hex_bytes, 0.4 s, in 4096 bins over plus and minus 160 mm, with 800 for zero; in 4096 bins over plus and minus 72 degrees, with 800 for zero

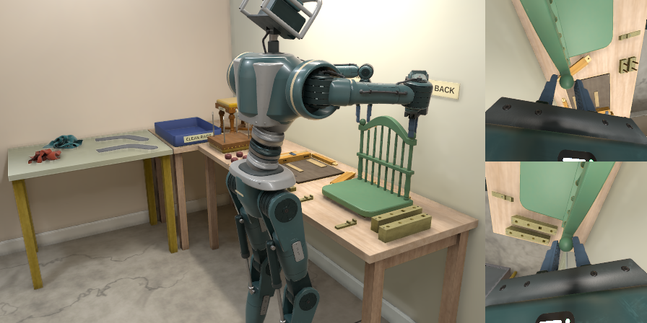R 640 447 1650, -1 100 1, 55 0 83, 26. L 515 446 1896, 0 100 1, -100 0 2, 34. Base. Camera 765, -1 31 95, 100 3 0

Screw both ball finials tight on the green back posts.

7F77FB80C800800800FFF800800800800800800FFF800800800
